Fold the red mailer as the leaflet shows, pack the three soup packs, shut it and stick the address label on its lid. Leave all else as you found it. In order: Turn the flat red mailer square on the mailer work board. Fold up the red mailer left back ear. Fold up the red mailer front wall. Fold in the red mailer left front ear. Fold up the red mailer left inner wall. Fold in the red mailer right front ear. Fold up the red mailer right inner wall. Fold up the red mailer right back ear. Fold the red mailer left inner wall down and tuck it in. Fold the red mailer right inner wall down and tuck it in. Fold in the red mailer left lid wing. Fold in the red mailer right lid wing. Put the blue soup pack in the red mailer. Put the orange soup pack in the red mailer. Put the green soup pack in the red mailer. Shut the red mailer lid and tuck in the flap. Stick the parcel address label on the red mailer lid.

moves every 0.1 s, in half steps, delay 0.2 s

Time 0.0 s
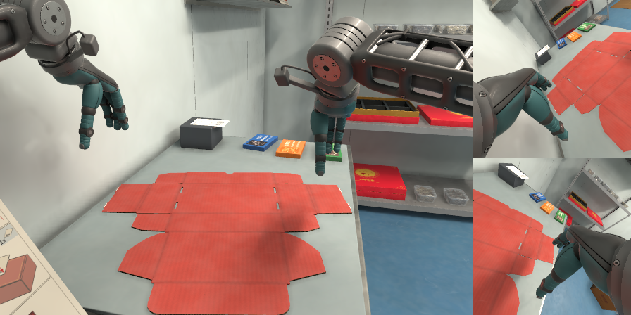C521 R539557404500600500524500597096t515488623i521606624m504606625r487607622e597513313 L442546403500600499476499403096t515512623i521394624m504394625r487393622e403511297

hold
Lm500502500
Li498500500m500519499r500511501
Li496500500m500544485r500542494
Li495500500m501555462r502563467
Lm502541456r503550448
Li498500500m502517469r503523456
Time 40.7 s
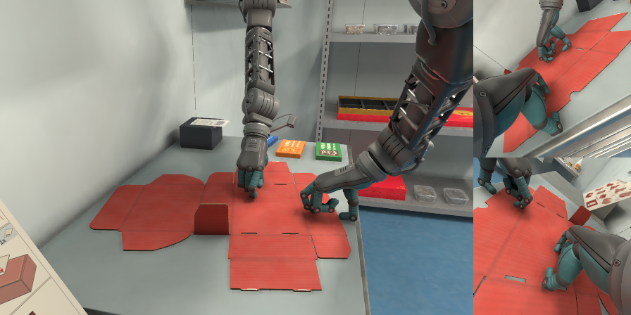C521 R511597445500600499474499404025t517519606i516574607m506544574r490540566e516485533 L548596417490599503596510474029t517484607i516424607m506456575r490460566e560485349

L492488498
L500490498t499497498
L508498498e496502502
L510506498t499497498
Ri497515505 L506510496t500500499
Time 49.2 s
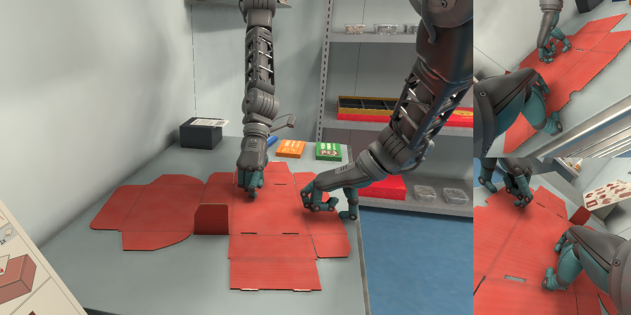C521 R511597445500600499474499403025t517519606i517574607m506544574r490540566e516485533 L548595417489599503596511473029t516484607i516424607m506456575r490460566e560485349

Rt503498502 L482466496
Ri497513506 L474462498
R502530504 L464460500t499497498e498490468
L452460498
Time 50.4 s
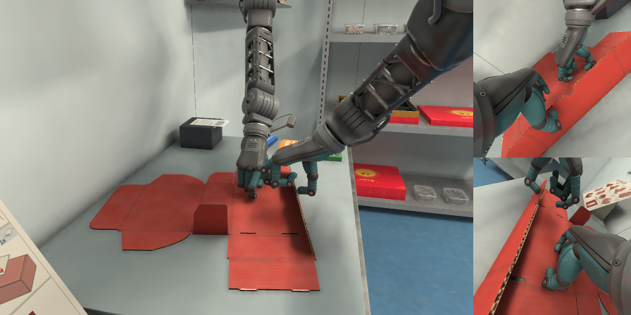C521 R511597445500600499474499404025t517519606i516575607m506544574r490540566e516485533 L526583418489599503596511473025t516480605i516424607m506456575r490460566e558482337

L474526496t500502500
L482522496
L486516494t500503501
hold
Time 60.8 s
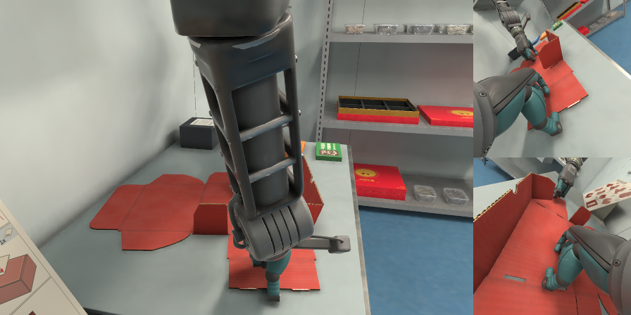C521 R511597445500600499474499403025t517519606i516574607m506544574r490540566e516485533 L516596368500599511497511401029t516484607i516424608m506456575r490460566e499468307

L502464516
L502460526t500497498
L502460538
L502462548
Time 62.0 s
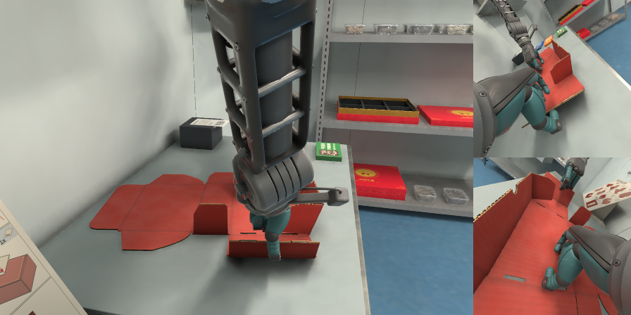C521 R511597445500600499474499403025t517519606i516574607m506544574r490540566e516485533 L516585373500599511497511401026t516481606i516424608m506456575r490460566e502462301

L502532502e490526524
L502506524
L502480526
L502462522
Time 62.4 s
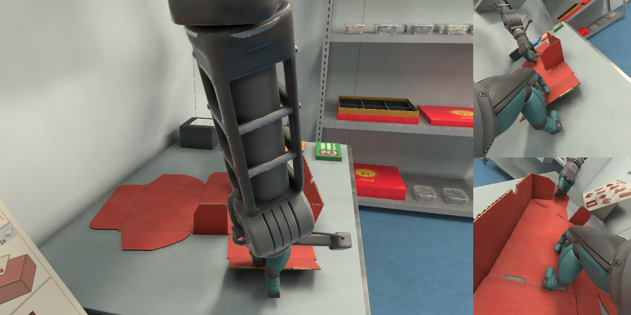C521 R511597445500600499474499403025t517519606i516574607m506544574r490540566e516485533 L516594368500599512497512401027t516482606i516424608m506456575r490460566e498467306

L502458522
L502462528
L502472534
L502480538
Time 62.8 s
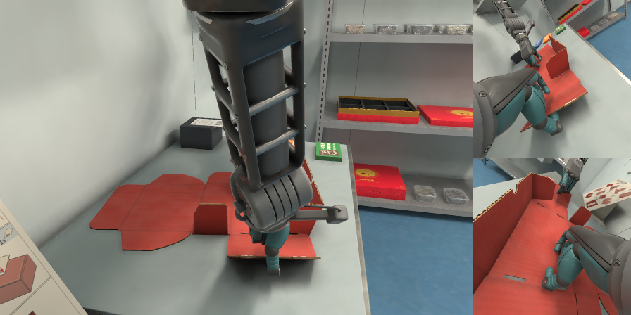C521 R511597445500600499474499403025t517519606i516574607m506544574r490540566e516485533 L516588374500599511497511401028t516483607i516424608m506456575r490460566e501464303

L502488534
Ri498509506 L502492526
L502496514t500499499
L502500504
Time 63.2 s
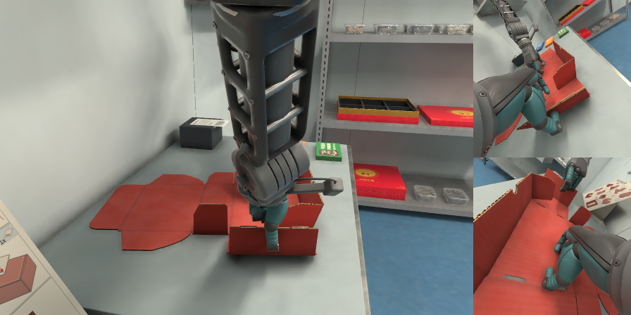C521 R511597445500600499474499403025t517519606i516574607m506544574r490540566e516485533 L516583382501599511497511401028t516483607i516424608m506456575r490460566e505464302

hold
hold
Rt504500502 Lt499500500
Li500505500
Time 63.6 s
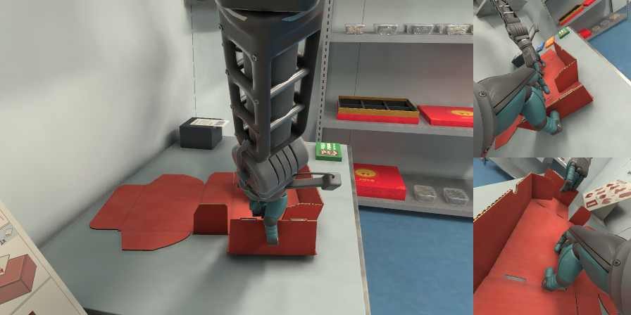C521 R511597445500600499474499403025t517519606i516574607m506544574r490540566e516485533 L516583384500599511497511401028t517482606i516424608m506456575r490460566e506465302

L502500496i501505500
L500500494498500500500i501505500
L500500492i500505500
L500500492498500500500i500505500
L498500492i500505500
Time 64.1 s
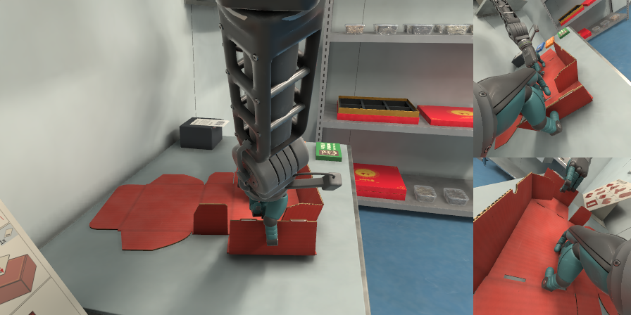C521 R511597445500600499474499403025t517519606i516574607m506544574r490540566e516485533 L516583383500599511497511401026t516483606i517429608m506456575r490460566e506465302

L500500492498500500500i501505500
L500500492i501505500
L500498492498500500500i501505500
L498498492i500505500
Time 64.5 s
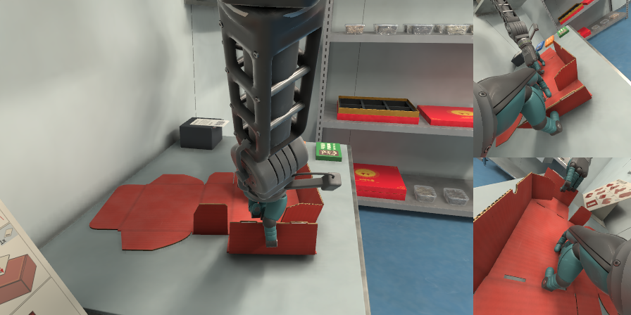C521 R511597445500600499474499403025t517519606i516574607m506544574r490540566e516485533 L516583382500600510497510401023t516483607i517435608m506456575r490460566e507464302

L500500492496500500500i500505500
L498500492i500505500
L500500492i501505500
L498500490498500500500i500505500
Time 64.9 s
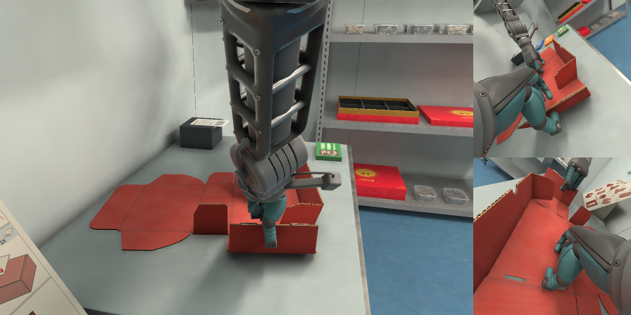C521 R511597445500600499474499403025t517519606i516574607m506544574r490540566e516485533 L515583381500600508497508400020t516483607i518441608m506456575r490460566e507463301

Li500505500
L500498494t500497500i500502499m500500499
L502496498t501490498i502507495m500500497r500499498
L502478506498500500500t502482495i503513489r500500497
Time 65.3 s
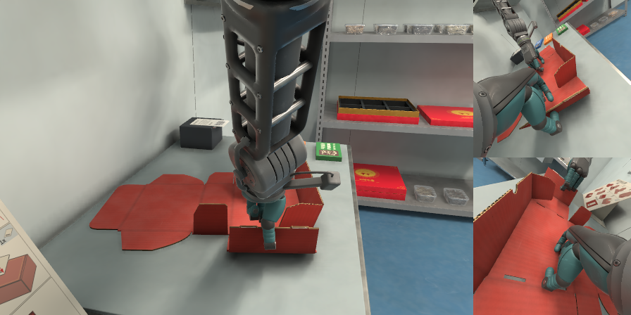C521 R511597445500600499474499403025t517519606i516574607m506544574r490540566e516485533 L515583380500600507497507400017t516483607i519446608m506456575r490460566e508463301

L504460516496500500500t502478492i504516487m500500497r500500497
L506456526492500500500t502484494i502510493m500500497r500500497
L506462530488500500500t503479491i503515492m500500497r500500497
L506466540482500500500t503480489i504516490m500500497r500500497
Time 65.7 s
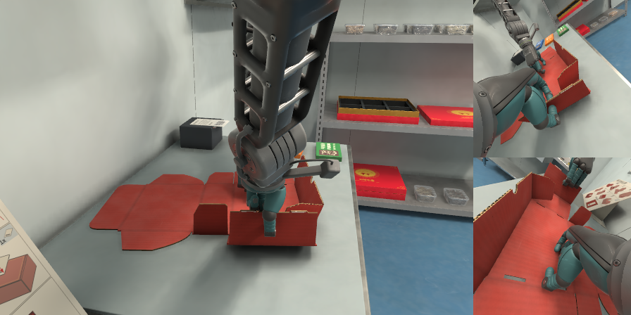C521 R511597445500600499474499403025t517519606i516574607m506544574r490540566e516485533 L515578382500600506497506400000t517471605i521456601m506456571r490460563e513461299

Rt504501502 L504470548478500500500t503480487i504516487m500500497r500500497
L504478552478498500500t503480485i505517484m500500497r500499497
L504484556482498500500i505517483m500500497
L504490560486498500500m500500497r500499498
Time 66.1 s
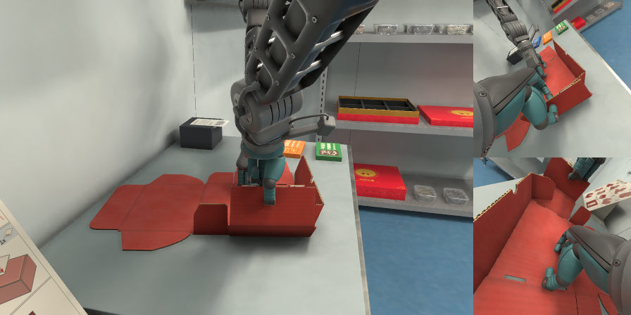C521 R511597445500600499474499403025t517519606i516574607m506544574r490540566e516485533 L515571389500600493496493400000t517468609i520455606m506456568r490459560e528464301

L504496562490500500500
L504502560494500500500i505518481m500500498r500499498
L504504554496500500500
L504506524500500500500
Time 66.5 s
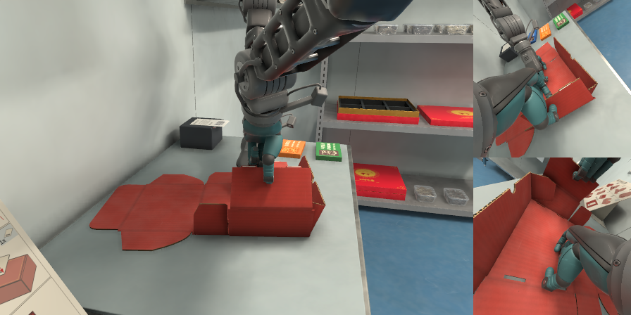C521 R511597445500600499474499403025t517519606i516574607m506544574r490540566e516485533 L515568401499598481497481402000t517468609i520454607m506455564r490458557e534473310

L502504484506500498500
L502502460510502498500
L502502456510502500500
L502504470508500500500
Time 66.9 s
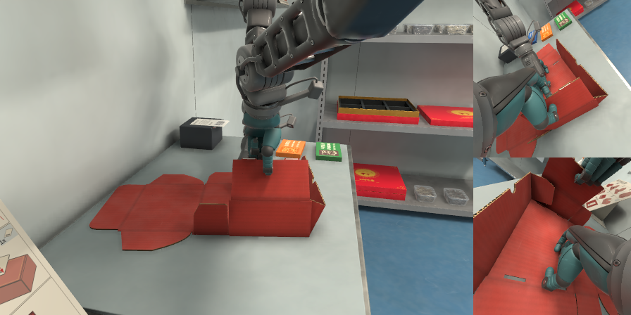C521 R511597445500600499474499403025t517519606i516574607m506544574r490540566e516485533 L516567406499598481498481402000t517467609i520453607m506455563r490457556e535476314

hold
L502504496
hold
hold
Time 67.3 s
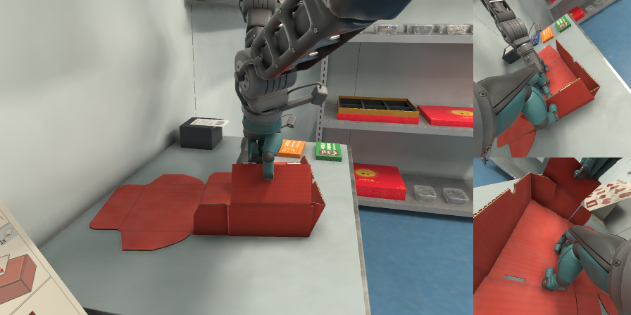C521 R511597445500600499474499403025t517519606i516574607m506544574r490540566e516485533 L515567401499599485498485401000t517467609i520453606m506455563r490457555e533471308

Lt501485487i504518485m500500499
Lt502484489i503514490m500501501
Lt502493503i499500509m499504514r500500501
Lt500517515i499471521m498490545r500501504
L502504498t498536515i499451518m498459558r500501505
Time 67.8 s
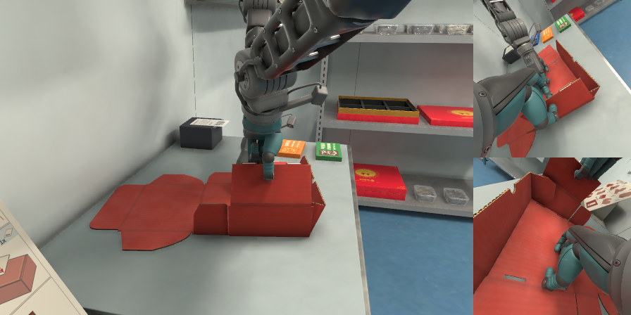C521 R511597445500600499474499403025t517519606i516574607m506544574r490540566e516485533 L515567401499599485498485401000t517467609i520453607m506455563r490457555e533471308

Lt492541508i502455508m499441544r500501505
Lt500527501i505470498m501449518r500501506
Lt501512498i505485496m502474502r500501505
Lt503505499m502489500r500501504
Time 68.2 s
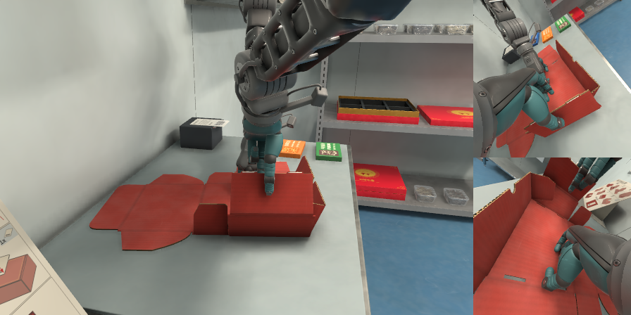C521 R511597445500600499474499403025t517519606i516574607m506544574r490540566e516485533 L515567401499599485497485401069t514499625i519409628m504422623r490458560e533471308

Lt500503499
Lt500501500m500498500
Rt503499502i498511506 L502498496t500496501i500501500m500503500
Rt501498503 L502476496t500488502i500509500m500512500
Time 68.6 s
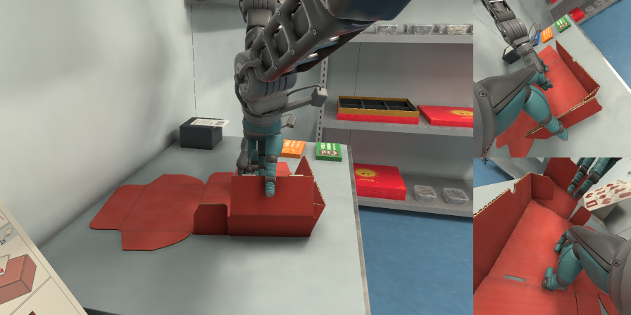C521 R511597445500600499474499403025t517519606i516574607m506544574r490540566e516485533 L515567401499599486497486401096t515512623i523398626m506394625r490460566e533471308

Ri498512506 L502448496t500499500
R502506508 L500430502502500500500i500506499m500512500
R504476514t501497504 L498426514504498500500t500506499i500506499m500505500
R506440532502502502500t500498501i498511504 L496456550512492500500i500503500m500505500
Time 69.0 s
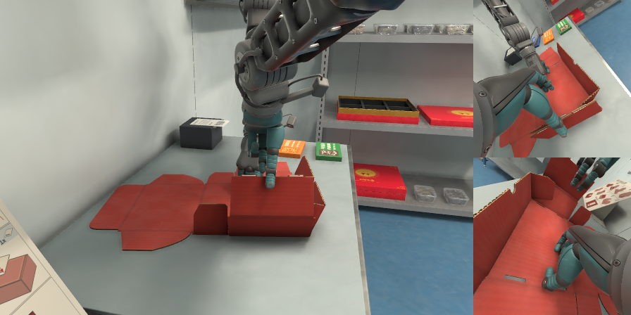C521 R511597445500600499474499404025t517519606i516574607m506544574r490540566e516485533 L516562401499599486497486401086t515506624i523407626m506404625r490460566e533469306

R512410554500502500500t499500498i501498498 L491498584518486500500i500503500m500504500
R525402576500500500500t498501497i501492495 L491542588518486500500t500489503r500500499
R533408578498496500500i501491496 L490574564514490500500t500498501r500499500
R557436576494490500500t499500499 L496594532t500488501r500500501
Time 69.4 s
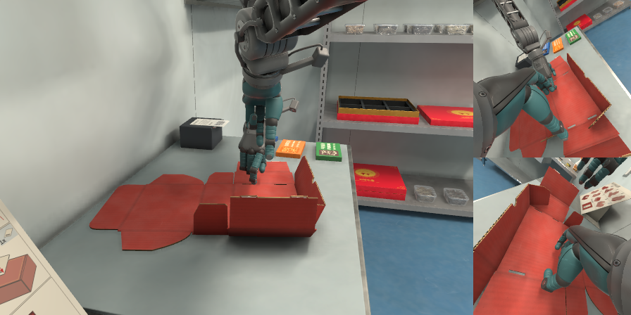C521 R513585452500600500473500404033t518517609i515585612m506544574r490540566e516477544 L515553410500600494503494400086t515512623i523411626m506411625r490460566e535471308

R577466577492482502500 L500602512t500491500r500500501
R574486563492482502500i500499499e554450532 L500584500t500490500
R550494540494488500500e538470516 L500554498t500496501i500503500m500504500r500500499
R530498526496492500500e530480508 L498536496t501480500i500513499m500512498r500500497
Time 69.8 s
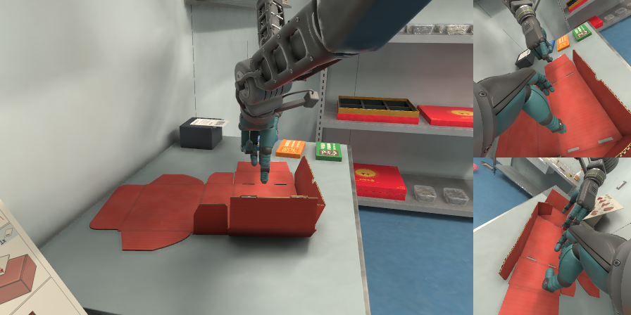C521 R524571468499600497480496402028t516518606i516577608m506544574r490540566e525461558 L514571420500600500507500400072t515500625i523412626m506413626r490460567e535481319

R528498524496494500500e536482506 L500530500t500499499i501500500m500499500r500500499
R528498522496494500500e552482502 L500530502t500505498r500500501
R528498522498492500500e566480497 L500530500t499506499i500496500m500496501
R530500524498492500500e576478491 L500530498t500502500i500497500m500498500
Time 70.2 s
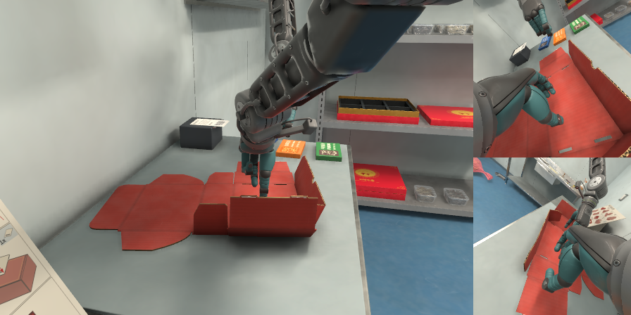C521 R533570475499600493487493401027t516518606i516576607m506544574r490540566e533455561 L514581420500600500507500400051t516486626i523420625m506420625r490460565e533484323

R544518530498490502500e592488475 L500534500
R562540536496490502500 L500538500i500498500m500498500
R566566529496492500500 L502538498
R556594514 L500534500
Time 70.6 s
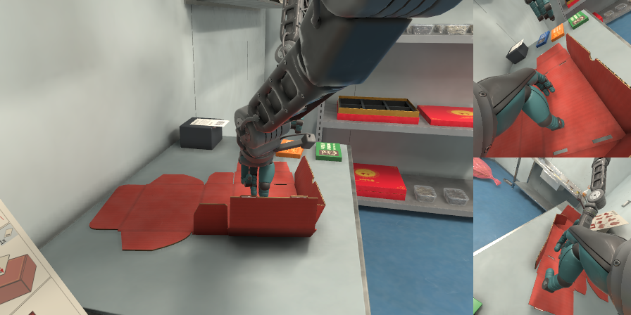C521 R541571481499600491494491401027t516518606i516576607m506544574r490540566e549451559 L513587420500600500507500400065t515493625i524413626m506414625r490460566e531486326

R530598498 L498524498
R502580490
R486552496
R490522498 Lt499498500m500497501
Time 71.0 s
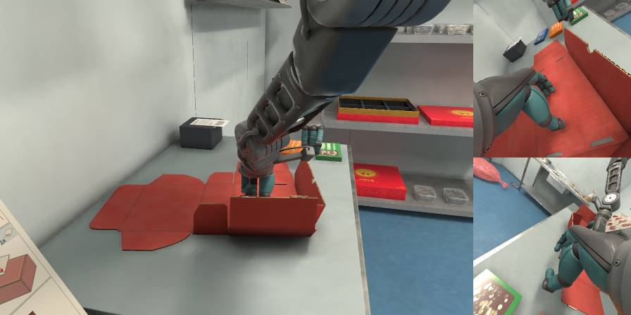C521 R553588484499599488497488401027t516517606i516576607m506544574r490540566e564460544 L514592421500600501508501400066t515495625i524414626m507414625r490460566e529487329

Li499498500
hold
Lt499497500m499496501
Li499497500
